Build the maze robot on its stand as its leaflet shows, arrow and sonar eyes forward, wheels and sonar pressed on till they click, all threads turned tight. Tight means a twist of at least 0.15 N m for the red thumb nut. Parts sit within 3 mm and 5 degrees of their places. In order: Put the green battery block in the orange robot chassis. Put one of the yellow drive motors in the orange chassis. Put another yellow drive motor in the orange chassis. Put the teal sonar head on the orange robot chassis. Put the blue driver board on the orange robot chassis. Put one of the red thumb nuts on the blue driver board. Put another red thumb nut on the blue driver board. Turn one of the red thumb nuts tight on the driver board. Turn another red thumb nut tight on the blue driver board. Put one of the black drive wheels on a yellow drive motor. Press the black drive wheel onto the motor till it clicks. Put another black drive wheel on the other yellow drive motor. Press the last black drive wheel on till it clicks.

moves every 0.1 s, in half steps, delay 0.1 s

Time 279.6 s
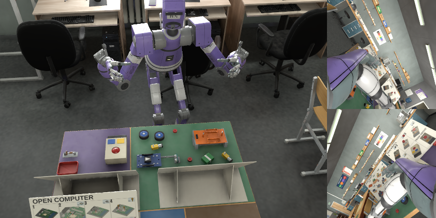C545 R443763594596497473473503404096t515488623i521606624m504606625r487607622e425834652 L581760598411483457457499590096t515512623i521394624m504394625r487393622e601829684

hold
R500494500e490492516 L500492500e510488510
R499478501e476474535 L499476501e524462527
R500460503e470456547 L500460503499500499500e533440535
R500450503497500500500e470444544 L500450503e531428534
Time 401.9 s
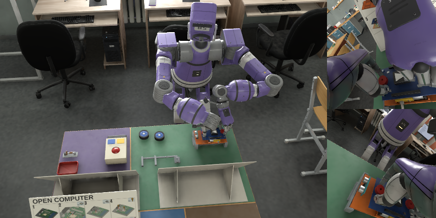C545 R551819530500600500503500600015t515526624i515568625m506543574r490541566e496759544 L577819532500600500462500592014t516473624i515433625m507456568r490460563e641771570

Lt499500500m499500506r500500504
Rt500505500i500496500 Lt500496500i500504500
L500502500500502500500r500500501
R500500500500502500500t500505500i500496500 Lt500496500
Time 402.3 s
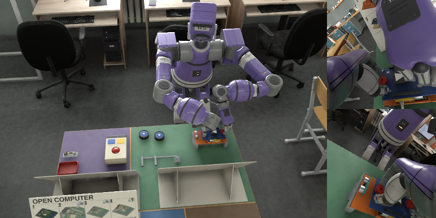C545 R551820530500600500503500600010t515529624i515566625m506543574r490541566e496759544 L577819532500600500462500592011t515471624i515435625m506457573r490460566e641771570

R500500500500504500500t500501500i500499500 L500502500500504500500t500499500i500501500
R500500500500532500500t501507498i501492498m500501499r500500499 L500500500500532500500t500493498i501508498m500500499r500500498
R500500500500574500500t501514496i502486496m501500497r500500497e434498507 L500502500500574500500t501486495i502514495m500500497r500500497
R499500499500604500500t502518494i503483494 L501500501501604501500t501484494i503517494r500500497
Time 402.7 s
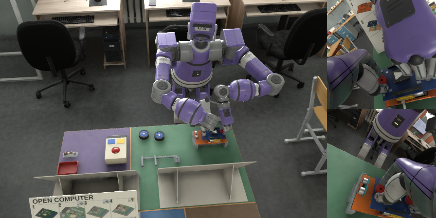C545 R551820530499600500527500596007t515531624i516564625m506544573r490541565e490759545 L577820532500600500485500599008t516469624i515437625m506456572r490460564e647770574

R499500499499616499500m500500497r500500497e393492523 L501500501501616501500t501483495m500500497r500500497e572464569
R500500500499612499500i502483494m500500497r500500497 L500500500501612501500t501484496i503517495m500500497r500500497
R500500500500602497500m500500497e414480530 L499500501500602503500m500500497r500500497e531450531
R500500500500594497500m500500497r500500497 L501500501500594503500m500500497r500500497e513440510
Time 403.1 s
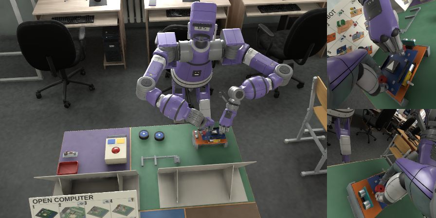C545 R551820530499600500586501550006t514532624i516563625m507543569r490541561e470757550 L577820533501600501559499581007t515468624i516437625m506456569r490460561e658762585

R499500499499588499500m500500497r500501497 L503500500500588503500
R499500499500582500500e463446520 L501500499499580501500m500500497r500499497
R500500497501578499500m500500497r500501497 L500502497500576500500
R499500499500570497500 L500500497500570500500m500500497
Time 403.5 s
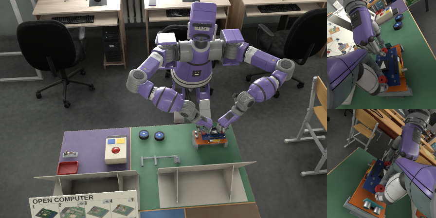C545 R551820530499600500600501492007t515532624i516563625m507543566r490542558e462747554 L577820532501600500594499535007t516468624i516437625m506456565r490459557e657757583

R500500500500562500500e497466506 L500500500501566501500m500499498r500499499e477514475
R500500500500562500500m500501498r500501499 L499500501501564501500
R500502500500566500500 L499502501500566500500
R500502500500580500500 L499502501500578500500e456512456
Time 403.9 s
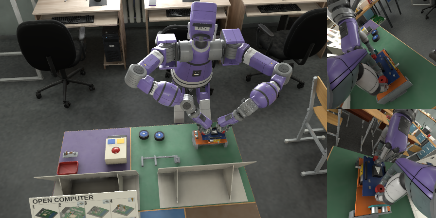C545 R551820530499600500586501450007t515532624i516563625m507544563r490543556e461744555 L577820532500600500599500489007t516468624i516437625m506455563r490458556e652760577

R500500497500590500500 L500502500500588500500
R500500497499600499500 L500502500500600500500t501485495i502515495m500500499r500499499
R500502497497612500500e571530466 L500502500500612500500e415504438
R501502499499616501500 L500502500500616497500
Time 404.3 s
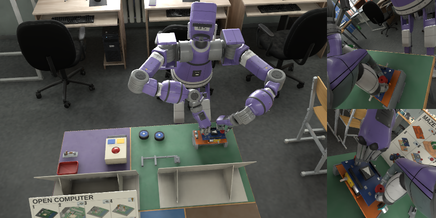C545 R551820530500600501534500406007t515531624i516563625m507544563r490543556e469751550 L577820533499600500569501427008t516469624i515437625m506455563r490457555e638762566

R501500499499612501500e602522466 L500502500500612497500
R501500499499582501500 L499502499500582497500
R501500499499538501500t504518494i502485495m500501500 Lt501483494i503516494
L500500500499508499500
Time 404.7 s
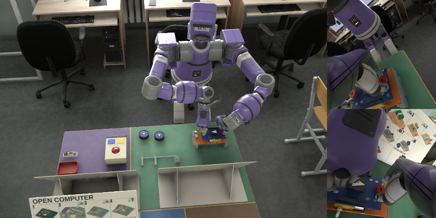C545 R551820530501600500479500402008t514531624i516562624m507545562r490543556e483755546 L577820532499600500521501402008t517469624i515437625m506455562r490457555e626762560

hold
hold
R499500499501498501500t504516495i502488496 L501500499499498499500t500486496i502513496
R499498499501488501500t502507499i501495499 L501498499499488499500t500494499i501506499e506492503
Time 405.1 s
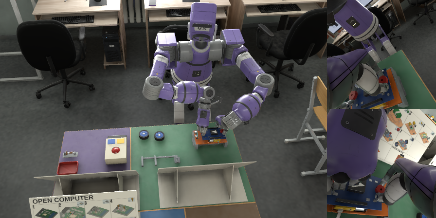C545 R551820530500600500479500402008t515531624i515562625m507545562r490543556e483755546 L577820532500600500520500402008t516469624i516437625m506455562r490457555e626762560

R500500497501450501500t500499500i500501500 L501500499500450500500t500501500i500499500
R501500499501412501500t499499500i500501500e421480523 L500500500500412500500e565502534
R500500500500388500500t499499500i500502500 L501502501500390500500t501502500i500499500
R499500501501382499500t499499500i500502500e408474538 L501498501500384500500t501502500i500498500e591498559
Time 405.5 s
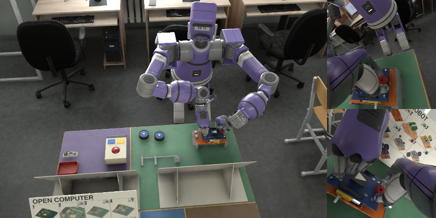C545 R551820530499600500530500405012t516528624i515564625m507545563r490543556e471751550 L577820532501600500566499425011t516472624i516435625m506455562r490457555e637762565

R497500500501390499500 L500498500500392503500
R499500501501402499500t499500499e463458523 L500498497500402503500e568488556
R500500500501414499500t500499500m500499504r500499503 L500502500500414503500t500501500m500501504r500501503
R500498500501428499500m500499505r500498504e504454504 L501500501499428501500t499501500i499499500m500502507r500501505
